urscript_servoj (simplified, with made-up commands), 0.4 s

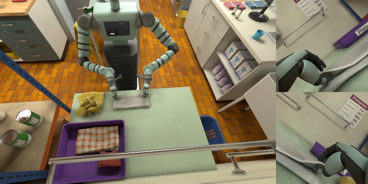R joints 35 22 -45 101 -12 -62 91, 574 -39 880, 63 20 -75, 77 0 64, 14, tips 13 27 104, 18 53 105, 4 52 105. L joints 37 52 -53 109 -9 -55 110, 569 172 877, 62 -20 -76, -78 0 -63, 20, tips 13 -23 105, 18 -56 105, 3 -56 106. Torso joints 241. Base. Camera 1023 79 1716, -50 5 -86, 8 100 1
right: servoj([0.6115, 0.3908, -0.7780, 1.7555, -0.2090, -1.0843, 1.5851])
right: rq_move(212)
right: set_thumb([0.013, 0.027, 0.104])
right: set_index([0.018, 0.053, 0.105])
right: set_middle([0.004, 0.052, 0.105])
left: servoj([0.6522, 0.9109, -0.9305, 1.9036, -0.1549, -0.9606, 1.9213])
left: rq_move(192)
left: set_thumb([0.013, -0.023, 0.105])
left: set_index([0.018, -0.056, 0.105])
left: set_middle([0.003, -0.056, 0.106])
set_torso([0.241])
set_base([0.000, 0.000, 0.0000])

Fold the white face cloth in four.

right: servoj([0.6389, 0.4029, -0.7861, 1.7494, -0.1866, -1.0948, 1.5980])
right: rq_move(160)
right: set_thumb([0.013, 0.018, 0.104])
right: set_index([0.018, 0.061, 0.105])
right: set_middle([0.004, 0.061, 0.105])
left: servoj([0.6807, 0.9217, -0.9460, 1.8994, -0.1372, -0.9652, 1.9324])
left: rq_move(152)
left: set_thumb([0.013, -0.017, 0.105])
left: set_index([0.018, -0.061, 0.105])
left: set_middle([0.003, -0.061, 0.106])
